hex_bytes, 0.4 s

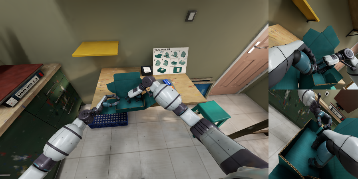R -9 665 484, -3 100 9, -99 -2 -13, 45, tips 21 26 153, 30 90 154, 6 92 154. L -137 602 441, 97 17 15, 12 17 -98, 11, tips 24 -44 151, 29 -72 153, 6 -77 153. Base. Head -4 47. Camera 1489, 0 73 69, 100 0 0

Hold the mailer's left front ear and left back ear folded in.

7F18037B08008008009AB8008008008008008008008008007C87EE80583181A902F0A7ED89583D80178F82B8057C781B800800800800800
